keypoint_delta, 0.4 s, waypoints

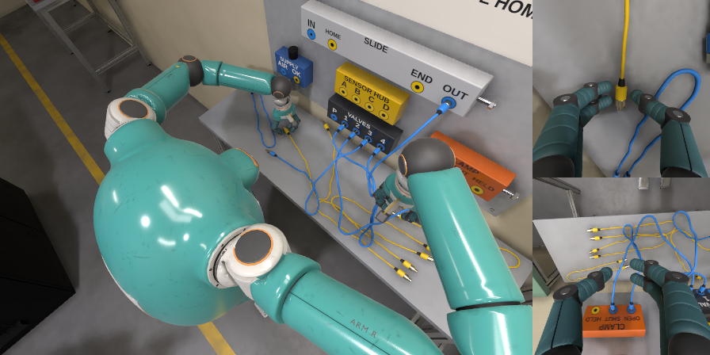R 213 621 250, 10 99 8, -69 1 73, 24, tips 0 -21 145, 12 20 146, -12 20 146. L -38 897 726, 1 100 6, -90 3 -43, 25, tips 0 22 145, 12 -21 147, -12 -21 146. Base. Camera 1675, -11 86 49, 99 13 0

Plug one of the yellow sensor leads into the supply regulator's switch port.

R501500501502501496496501502t500500500i500500500m500500500 L500505500508499504492500496t500496500i500505500m500505500 B500500500
